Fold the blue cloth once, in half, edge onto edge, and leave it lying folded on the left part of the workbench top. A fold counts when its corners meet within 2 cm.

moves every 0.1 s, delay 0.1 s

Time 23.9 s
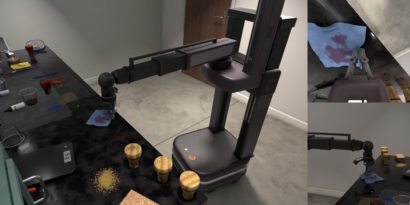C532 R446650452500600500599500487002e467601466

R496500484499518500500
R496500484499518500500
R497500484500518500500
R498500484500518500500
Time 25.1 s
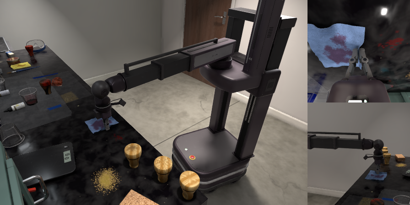C532 R444650431500600500561500421002e464601447

R507500484
R504500493
R502500497499501500500
hold
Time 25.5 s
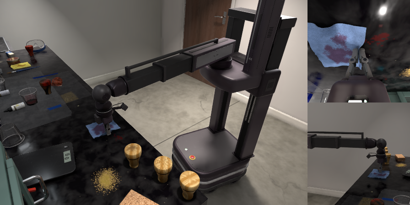C532 R447650424500600500561500420002e466601440

R500500500500500500500
hold
R500500501496500497500
R499499502491501494500
R497498504487502492500
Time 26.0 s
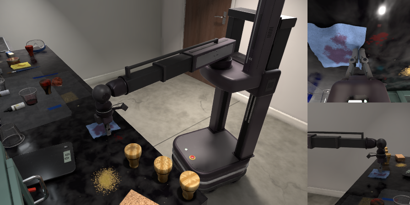C532 R447650423502600498560497420002e466601441

R496496506485502490500
R495493509485502489500
R493491511485502489500
R492490513486502490500
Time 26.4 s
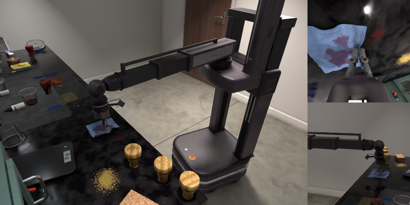C532 R445648426515596477556473422002e458601452

R491490515488501491500
R490491516491501494500
R489494516494500496500
R489497517
